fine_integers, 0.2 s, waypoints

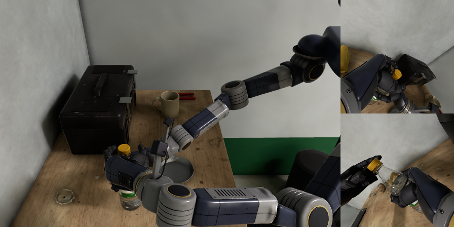R 732 252 112, 20 98 -10, 98 -20 0, 31, tips 17 23 122, 20 70 124, 4 66 124, -13 73 121, -27 88 109. L 722 227 214, 2 -97 -26, -100 -2 0, 35, tips 15 -11 125, 15 -80 126, 6 -44 74, -10 -40 66, -22 -39 59. Camera 617 720 663, -1 -82 -57, -100 1 0
73165,25227,11173,-14348,-11790,-13012,3063,1668,2252,12199,2035,7033,12353,401,6597,12444,-1262,7297,12127,-2701,8834,10942,72188,22659,21408,14204,-13862,10883,3528,1527,-1137,12457,1537,-7963,12565,607,-4368,7379,-992,-4003,6576,-2153,-3922,5932

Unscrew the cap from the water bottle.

73169,25181,11143,-14481,-11780,-12985,1649,1768,5852,10999,1985,4947,11807,484,5513,12036,-1219,6557,11952,-2663,8646,11045,72196,21543,21256,14204,-13862,10870,2545,1519,-1737,12457,1539,-7038,12568,704,-4366,7424,-995,-4012,6566,-2159,-3926,5941
